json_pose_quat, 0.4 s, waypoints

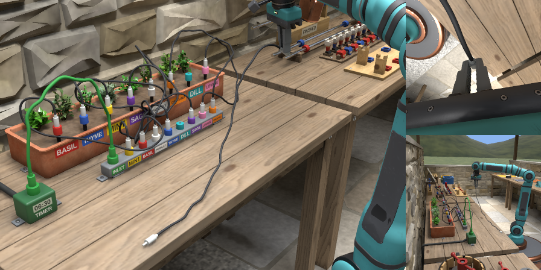R 493 -202 1088, -5 -12 -99, 92 -39 0, 10. Camera -297 969 1527, 61 -65 -46, -72 -69 1
{"arm": {"position": [0.493, -0.202, 1.088], "rotation": [0.035, 0.831, 0.552, -0.056], "gripper": 0.010}}

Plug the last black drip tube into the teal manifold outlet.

{"arm": {"position": [0.611, -0.086, 1.089], "rotation": [-0.062, 0.890, 0.435, 0.123], "gripper": 0.000}}
